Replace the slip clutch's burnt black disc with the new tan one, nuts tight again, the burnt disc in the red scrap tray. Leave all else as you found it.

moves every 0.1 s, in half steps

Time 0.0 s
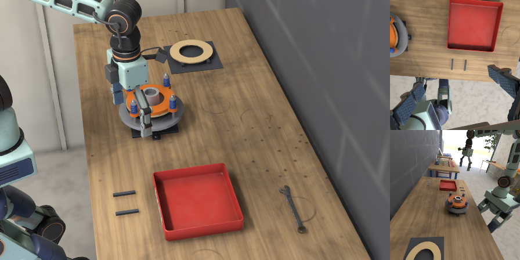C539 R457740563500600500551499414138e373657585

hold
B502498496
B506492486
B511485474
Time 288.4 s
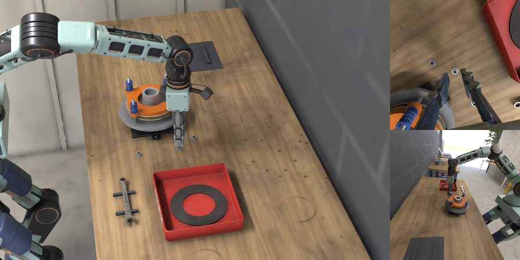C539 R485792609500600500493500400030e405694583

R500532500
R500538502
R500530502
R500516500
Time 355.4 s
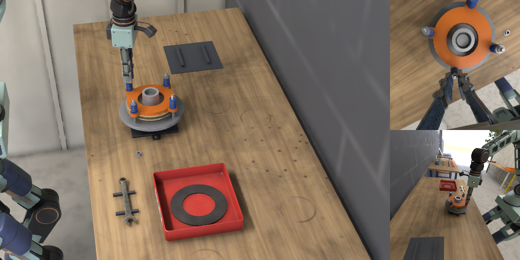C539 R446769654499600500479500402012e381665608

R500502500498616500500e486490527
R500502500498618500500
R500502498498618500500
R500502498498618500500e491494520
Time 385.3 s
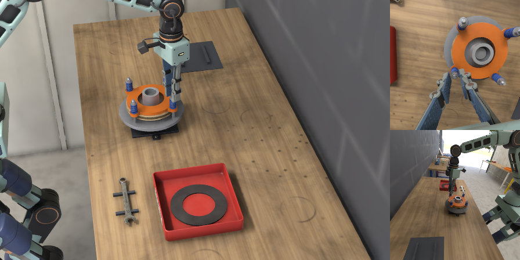C539 R479769632500600500443500582022e397675619

hold
hold
R500500500500450500500
R500500500502400500500
R500502500502384500500e505504469
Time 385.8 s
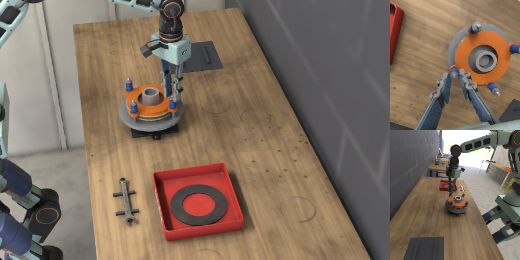C539 R479769632500600500417500556022e397675617

R500500500500382500500
R500500500500382500500
R500500502502382500500
R500500500502384500500e507510468
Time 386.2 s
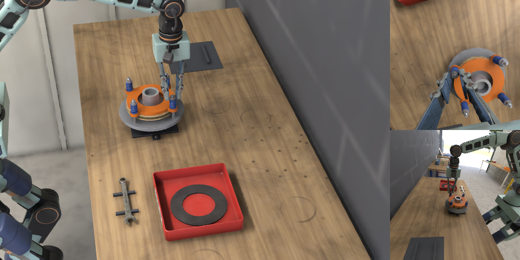C539 R479769632500600500405500470022e398676611

R500500500500386500500
R500500500500382500500
R500500502502382502500
R500500500502384502500
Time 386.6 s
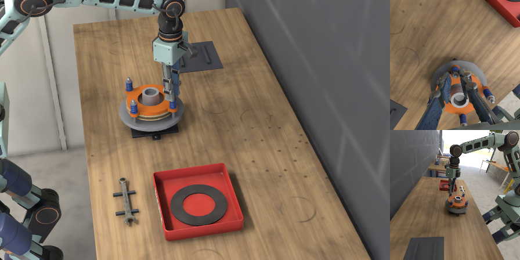C539 R479769632500600500464500407022e399678605

R500500500502384500500e507514468
R498500500500382500500
R500500500500382500500
R500500502502382500500e509518468
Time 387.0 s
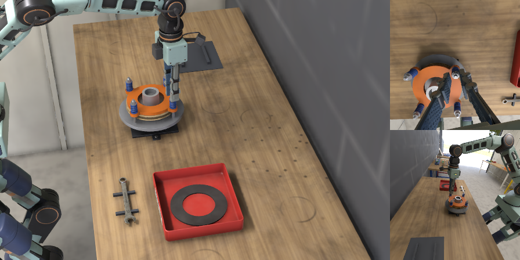C539 R479769632500600500549500413022e401681599

R500500500502384500500
R500500498502382500500
R500500502502382500500e509522472
R500500500500382500500
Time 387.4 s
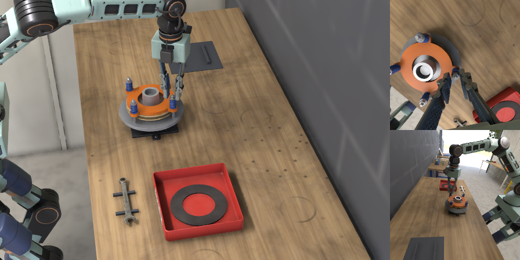C539 R479769632499600500599501484022e403686592

R502500500500384498500e511526472
R500500502502384498500
R500500500502382500500
R500500500500382500500
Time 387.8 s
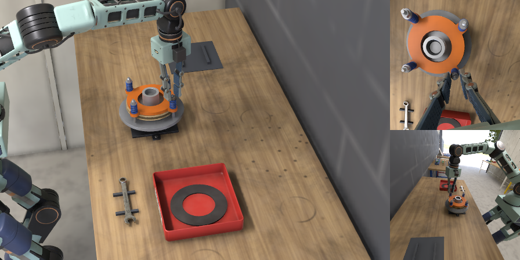C539 R479769632500600500575500567022e405691587

R500500500500390500500e511528480
R500500500500432500500
R500500500500476500487
hold
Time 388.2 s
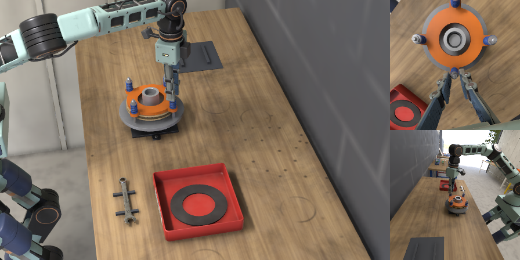C539 R479769632500600500531500595019e407695584

hold
hold
R501500504502510500500
R501500504502550500495
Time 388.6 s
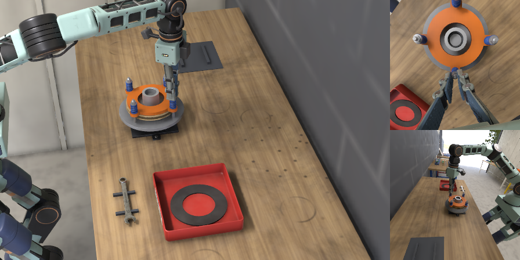C539 R479769631500600500533501594013e406695584

R501500504500594500504
R501500504498614500500e492474522
R501500504498620500500
R501500504500620500500
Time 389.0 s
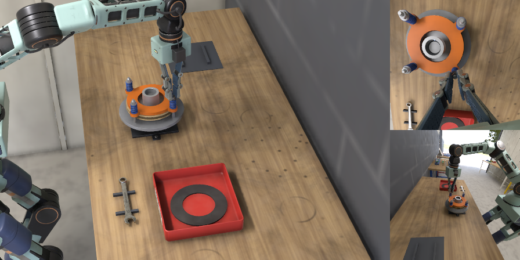C539 R479769631500600499590501543012e404689588

R501502504500618500500e490478526
R501502504500618500500
R501502504500618500500
R499502504500620500500
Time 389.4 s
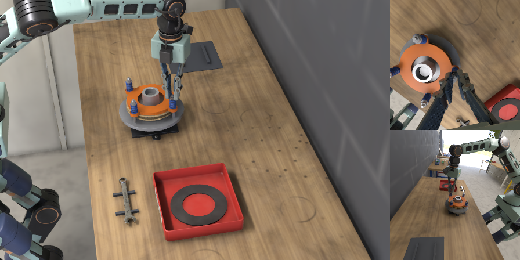C539 R479769631500600500591500458012e402684594

R499502504500620502500e493482528
R498502502500618502500
R498502502498620502500
R499502504498620500500e495486527
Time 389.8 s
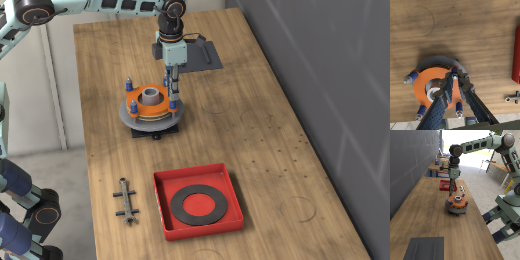C539 R479769631500600500523500403012e400680601

R499502504498618500500
R498502502500616500500
R498502502500618500500
R498502502500618500500e494492525
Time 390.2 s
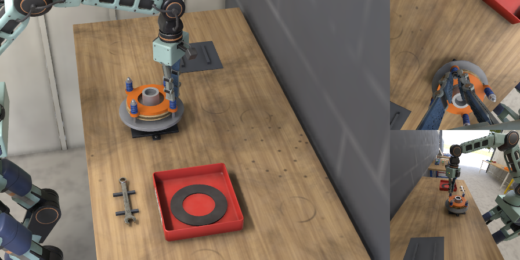C539 R479769631500600500439500421012e399677607

R498502502500618500500
R498502502500618500500
R499502504498618502500
R498502502498618502500e500496524
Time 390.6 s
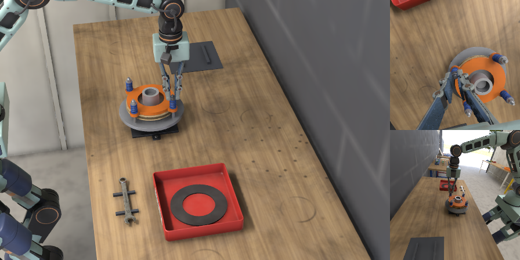C539 R479769632500600500400500498012e398676613

R498502502498618500500
R498504502500618498500
R500502502500610500510
R500502502498570500509
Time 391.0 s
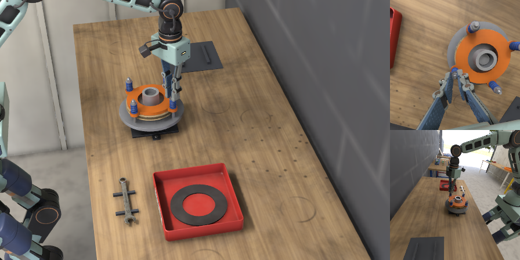C539 R479769632500600500434500575013e397674618

R500502502498524500500
hold
R500500498500492500500
R500500500500452500500e503502483
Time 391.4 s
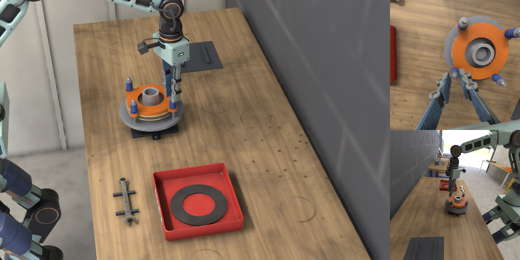C539 R479769632500600500441500581023e397674619

R500500500502408500500
R500500498502390500500
R500500500500388500500
R500500502500386500500
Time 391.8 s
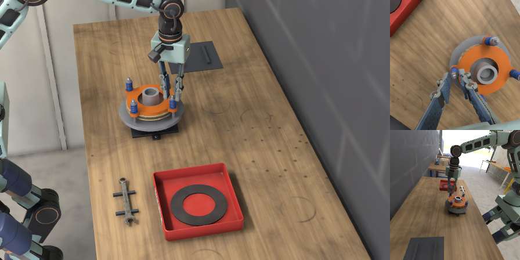C539 R479769632500600500402500518022e397675614

R500500500502386502500e507510470
R500500500502386502500
R500500500502386500500
R500500502500386500500
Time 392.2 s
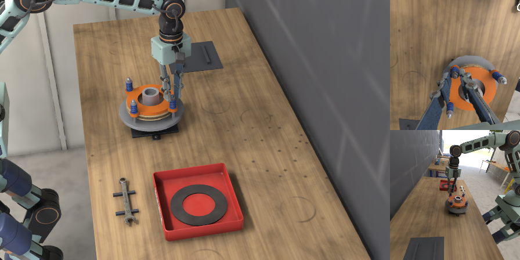C539 R479769632500600500423500437022e399677608

R500500500500388500500e507512470
R500500500502386500500
R500500498502388500500
R500500502502386500500
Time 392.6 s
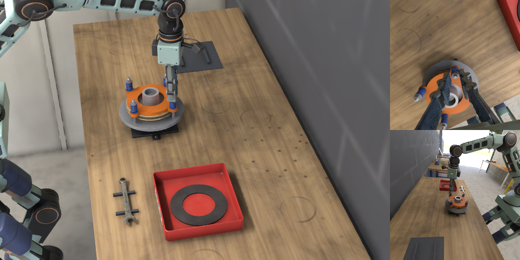C539 R479769632500600500498500400022e400679602

R500500502500388500500e509518470
R500500500500388500500
R500500500502388500500
R500500500502386500500
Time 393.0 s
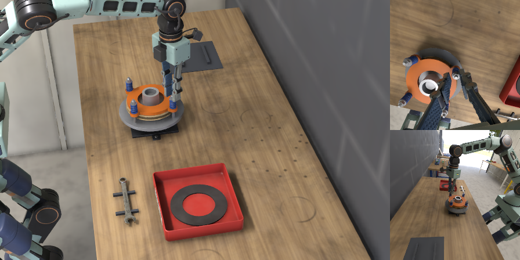C539 R479769632500600500574500433022e402683596

R500500500500386500500
R500500500500386500500e511524472
R500500500502396500500
R502500500502436500500
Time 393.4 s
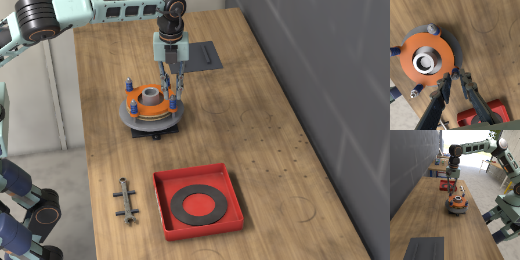C539 R479769632500600500599500511022e404687590

R500500502500478500487
hold
hold
hold
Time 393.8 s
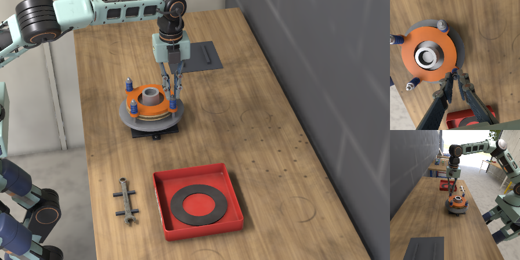C539 R479769632499600500598501521013e404688590

hold
R502500500500500500495
R502500500500500498504
hold
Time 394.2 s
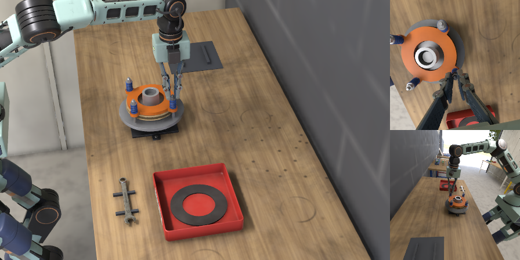C539 R479770632500600500598500521012e404688590

R502500500500500500500
hold
hold
R500500500500548500500
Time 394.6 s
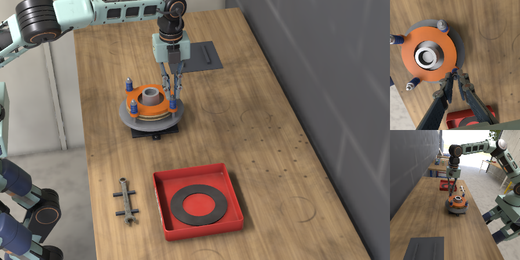C539 R479769632499600500599501516012e404688590

R500500500500598500500e491480520
R500500498498616500500
R500500498498614500500
R498500498498614500500e492482526
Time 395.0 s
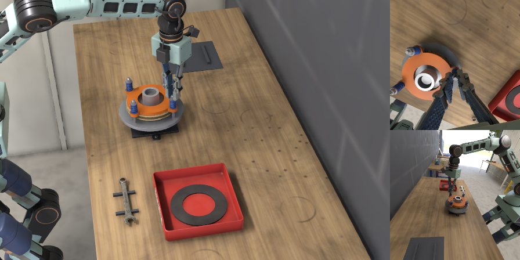C539 R480769632500600500576500436012e402683595

R496502499498614502500
R496502501498614502500
R496502501498616502500
R494502501498616502500e495488527
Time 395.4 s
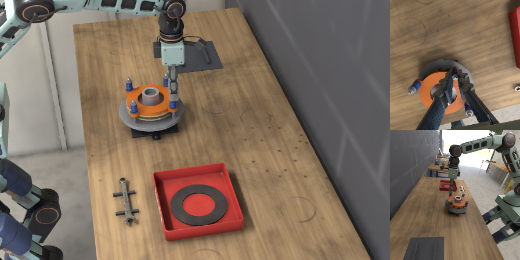C539 R480769631500600500499500400012e400680601

R494502503498616502500
R494502503500614502500
R495502505500614502500
R495502505500614502500e496492525
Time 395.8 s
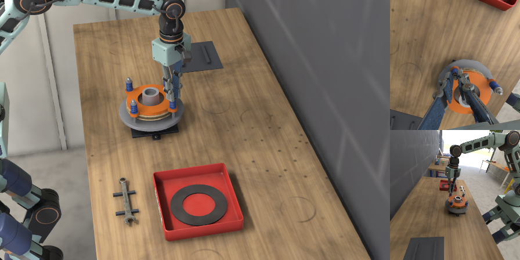C539 R480769631500600500422500437012e399677608

R495502507498614502500
R497502507498614500500
R497502507500614500500e496494523
R499502506500614500500
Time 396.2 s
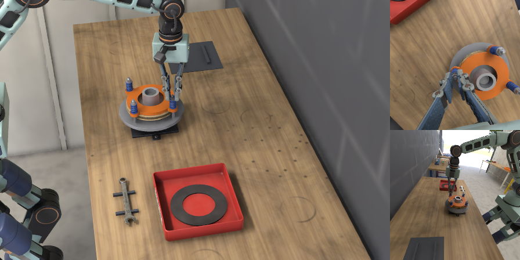C539 R479769631500600500402500519012e398676613

R499502506500606500500
R501502506500566500500
R501502506500522500513
hold
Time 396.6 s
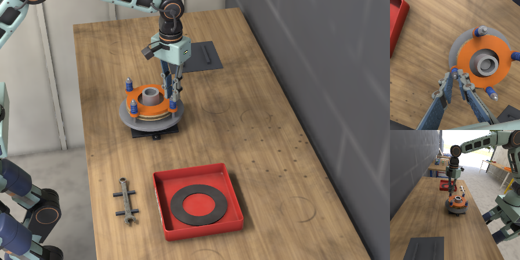C539 R479769632500600500417500556019e397675617

hold
hold
hold
hold
R500482498
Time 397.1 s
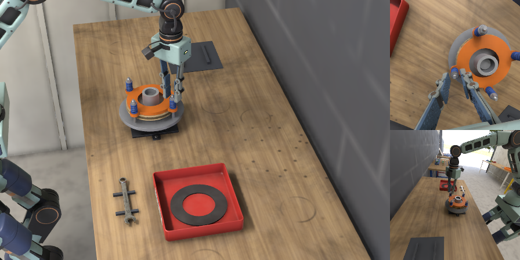C539 R479770632500600500417500556026e397675617

R499464494500498500500
R493454481500482500503
R486456466502460500506
R481468449502436500500
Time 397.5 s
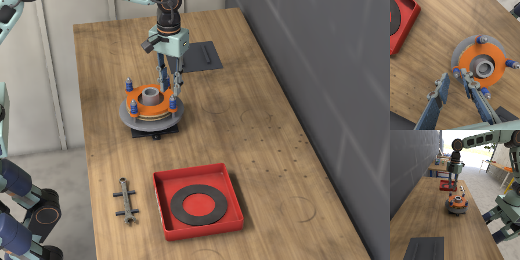C539 R478761628500600500410500543032e393672615

R475484437500416502503e474486456
R473496430500406502500
R473502426502404500504
R471504426502404500500
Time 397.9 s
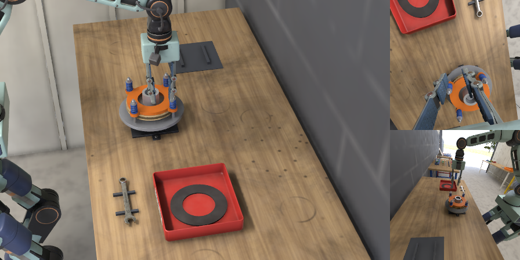C539 R472759613500600500403500476039e387669605

R471504426500406500504
R471504426500406500500
R471502426500404500504
R470502424500404500500e476500458
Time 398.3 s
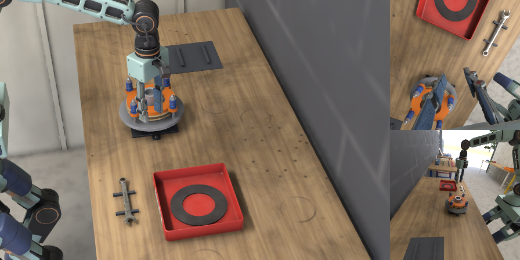C539 R465760596500600500443500418046e381667598

R472504424500406500503
R473504426500406500500
R471504428500404500504
R471504426500404500500
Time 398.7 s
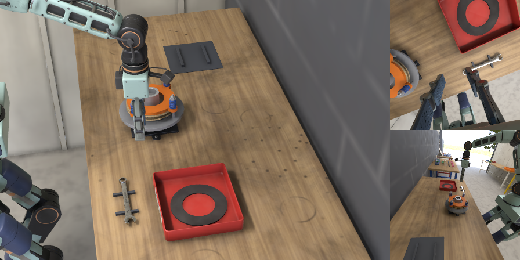C539 R459761580500600500512500401053e375667589

R471504426500406500504e476508456
R473508430500406500500e477512453
R474514434500404500503e480514455
R478522445500404500500e482518456
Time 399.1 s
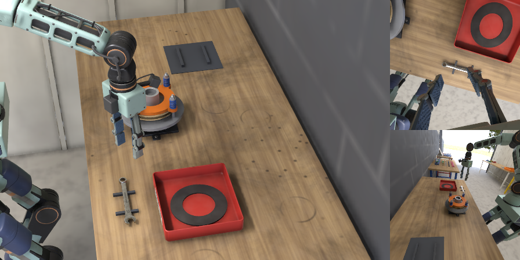C539 R453763564500600501574500433060e370670579

R482530454500406500500e486520456
R488542466500406498500e490524455
R492548477500410498500e492526457
R494544487498430498500e496524466
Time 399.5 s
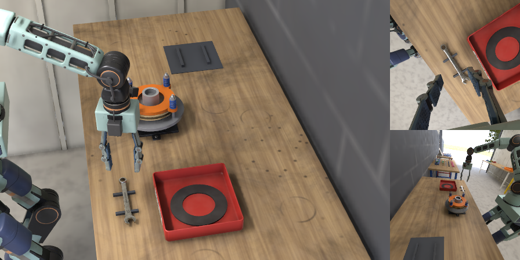C539 R449771556500600501600500497060e367675569

R497532496498454500500
R500516502500476500500
hold
hold
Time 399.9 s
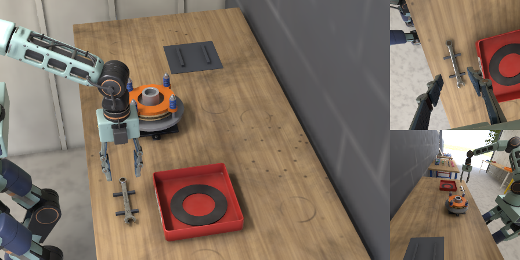C539 R449776555500600500598500520060e367678566

hold
R500512500500502500493
R500526500500500500477
R500546500
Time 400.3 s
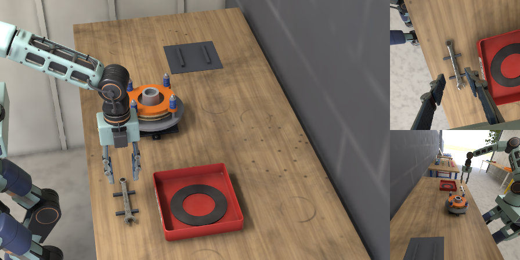C539 R449779555500600500598500519043e368678565

R500558502500500500477
R500560502
R500556502
R500550502
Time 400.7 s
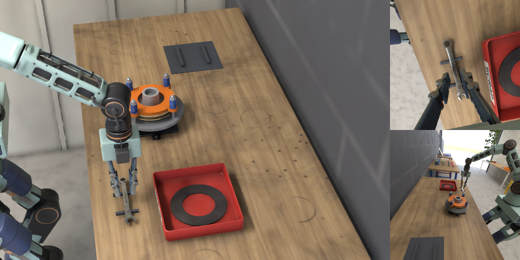C539 R449792556499600500598501519026e372683562

R500544500
R500532500
R498520500
R500508500
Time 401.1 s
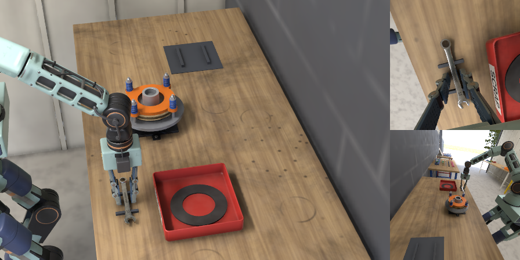C539 R449799556500600500598500519026e374685561

hold
hold
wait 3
R500504500
R500508500
